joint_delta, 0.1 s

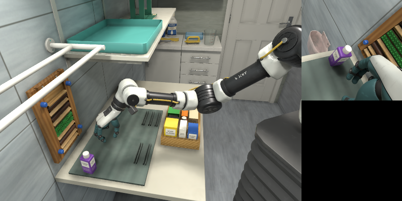R joints 24 32 80 36 -68 -11, 546 -450 119, 0 -2 -100, 100 8 0, 32, tips 14 23 124, 24 70 125, 6 70 125, -10 40 66, -22 39 60. Torso joints 437. Base. Camera 579 210 696, -27 -80 -54, -94 33 -2

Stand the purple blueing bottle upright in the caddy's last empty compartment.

R506493496485497515500t500500500i500499500m500500500r500500500l500500500
